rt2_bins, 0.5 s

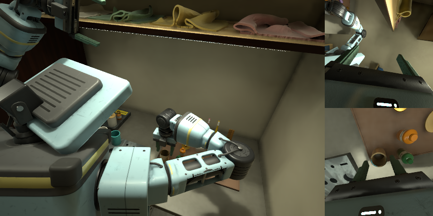R 377 -351 73, 0 0 -100, -37 -93 0, 61. L 355 -129 647, -22 -92 -32, -4 -31 95, 110. Base. Camera -203 -317 734, 82 -2 -57, 0 -100 3

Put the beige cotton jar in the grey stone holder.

0 128 128 108 128 128 128 115 128 128 128 128 128 128 0 128 128 128
